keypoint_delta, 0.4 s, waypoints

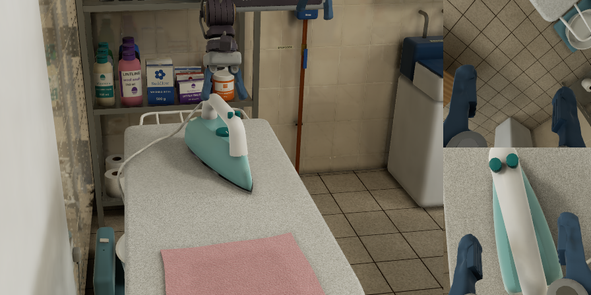R 4 444 1235, 5 90 -44, -93 -11 -34, 72. L 221 306 1440, -9 100 1, -65 -6 76, 72. Base. Camera 1483, 0 42 91, 100 0 0

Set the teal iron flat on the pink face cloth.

R499532482463494485542505514 L500500500500500500500500500
